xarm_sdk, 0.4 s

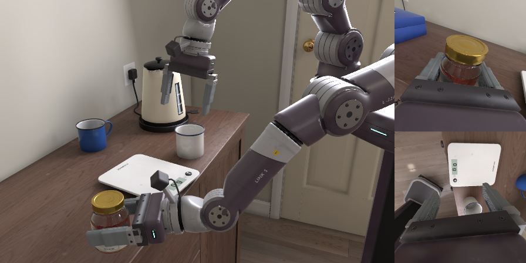R 537 -155 1051, 21 1 -98, 72 -68 14, 94. L 779 34 911, 90 -40 -14, -41 -91 0, 73. Camera 817 618 1336, -34 -85 -40, -93 38 -1
right.set_servo_cartesian([536.6, -155.5, 1050.6, 171.6, -8.7, 48.1])
right.set_gripper_position(850)
left.set_servo_cartesian([778.5, 33.8, 910.6, 179.1, -81.8, -23.1])
left.set_gripper_position(656)

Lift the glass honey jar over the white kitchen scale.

right.set_servo_cartesian([537.2, -154.8, 1050.4, 171.6, -8.7, 48.1])
left.set_servo_cartesian([776.9, 31.7, 912.4, 178.9, -81.8, -23.4])
left.set_gripper_position(566)
